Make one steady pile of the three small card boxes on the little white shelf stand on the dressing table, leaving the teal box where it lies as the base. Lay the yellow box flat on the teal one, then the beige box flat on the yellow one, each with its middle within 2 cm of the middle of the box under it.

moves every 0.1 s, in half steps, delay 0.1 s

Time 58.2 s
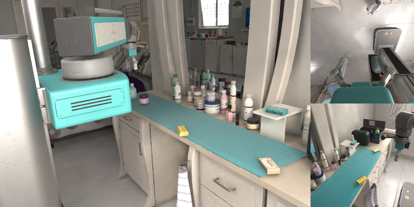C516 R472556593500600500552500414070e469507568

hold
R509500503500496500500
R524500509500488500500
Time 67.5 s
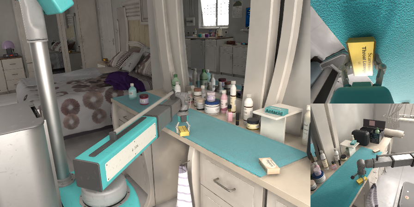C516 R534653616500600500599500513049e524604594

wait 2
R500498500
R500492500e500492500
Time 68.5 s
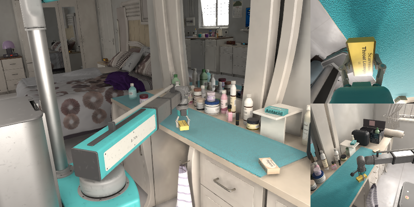C516 R534643616500600500599500513049e524596594

R500442500e500456500
R500442500e500456500
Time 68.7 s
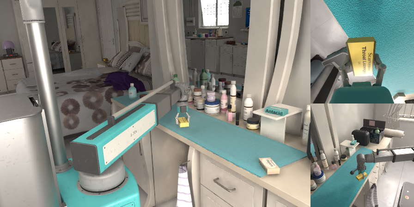C516 R534638616500600500599500513049e524591594

R500440500e500456500
R500442500e500456500
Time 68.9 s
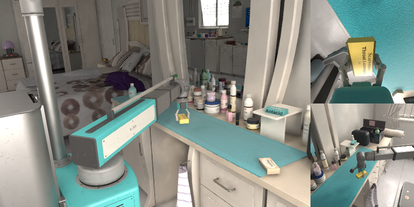C516 R534633616500600500599500513049e524586594

R500442500e500456500
R500442500e500456500
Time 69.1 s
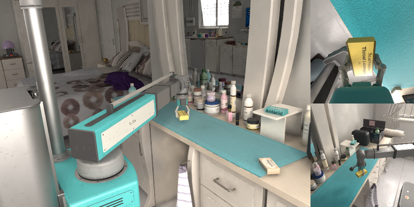C516 R534628616500600500599500513049e524581594

R500440500e500456500
R500440500e500456500
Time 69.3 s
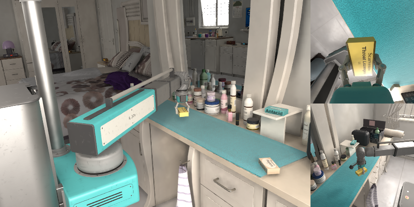C516 R534623616500600500599500513049e524576594

R500442500e500456500
R498442499e500456500
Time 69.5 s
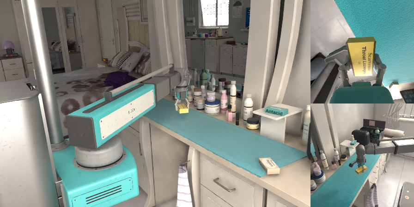C516 R534618616500600500599500513049e524571594

R498442499e500456500
R500446500e500456500
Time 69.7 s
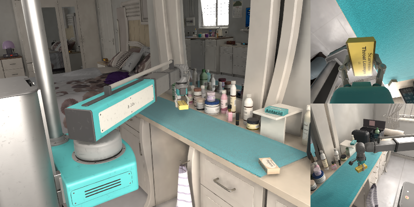C516 R534613616500600500599500513049e524566594

R500454500e502456501
R500470500e502470501
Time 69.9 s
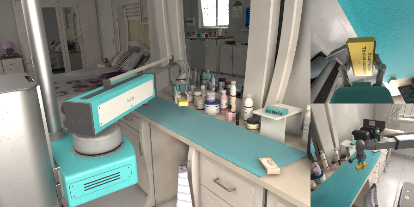C516 R534608616500600500599500513049e524561594

R500488500e500488500
hold
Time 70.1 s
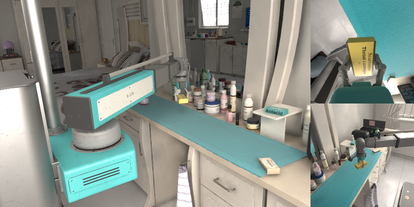C516 R534605616500600500599500513049e524557594

hold
hold
R522500491500496500500
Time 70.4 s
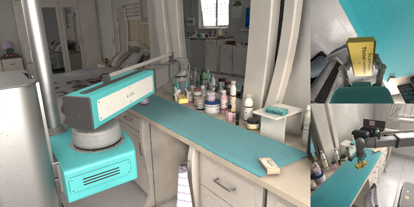C516 R534606616500600500599500513049e524557594

R547500483500492500500
R576498473500488500500
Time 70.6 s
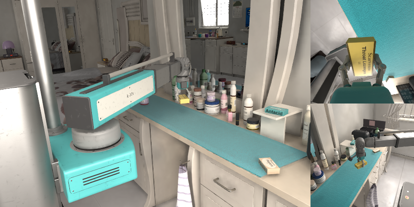C516 R538606615500600500599500515049e525557593

R595500469500486500500
R605500465500484500500
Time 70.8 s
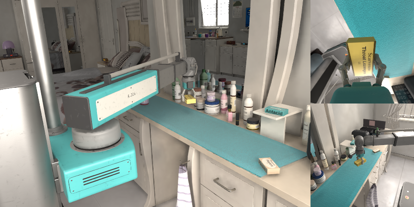C516 R546605612500600500598500519049e532557591

R608500463500484500500
R605498465498484499500
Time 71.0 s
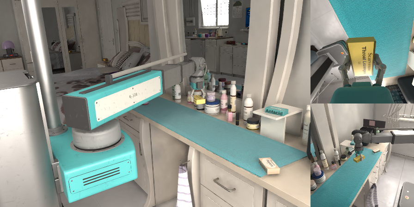C516 R558606608500600500597500525049e542557588

R605498465499484497500
R605500465501484498500
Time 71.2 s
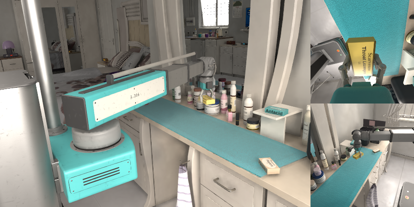C516 R569606604500600500595500531049e552557585

R605500465500484500500
R607500465500484500500
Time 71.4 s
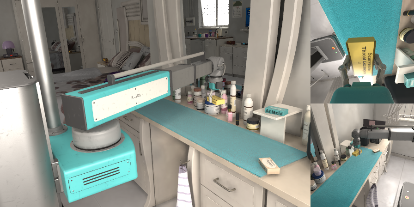C516 R581605600500600500593500536049e562557582

R607500465500484500500
R606500463501484498500
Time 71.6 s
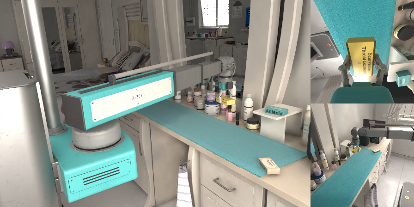C516 R592606597499600500591500542049e573557579

R605500465501484498500
R605500465498484499500
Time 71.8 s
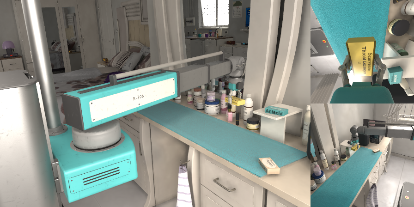C516 R603606593500600500588500548049e583557576

R605500465498484499500
R605500465500484500500
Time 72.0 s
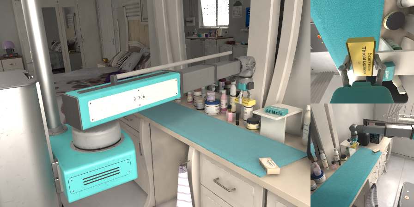C516 R615606589500600500585501553049e594557573

R605500465500484500500
R605500465501484498500
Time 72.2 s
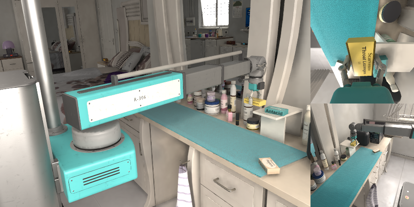C516 R626605585499600500582501558049e604557570

R600500467501486498500
R583500471500488500500
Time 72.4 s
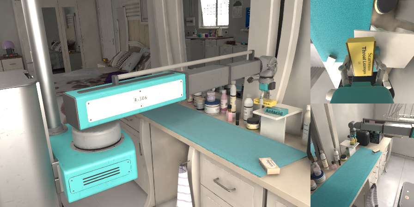C516 R638606581500600500578500563049e615557567

R561500480500490500500
R529498490
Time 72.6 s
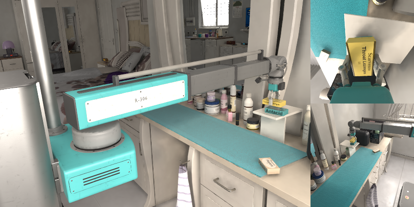C516 R646606578499600500575500566049e624557564

hold
R500498500
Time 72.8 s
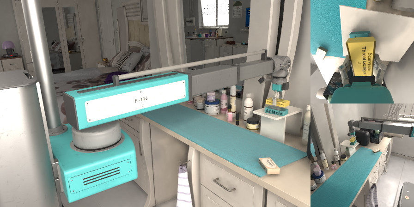C516 R649606577500600500574500567049e628557563

hold
R500500500
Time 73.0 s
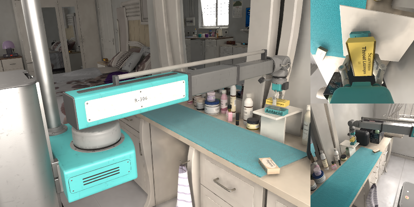C516 R649605577500600500574500567049e628557563

hold
R498500499
R498500499
hold
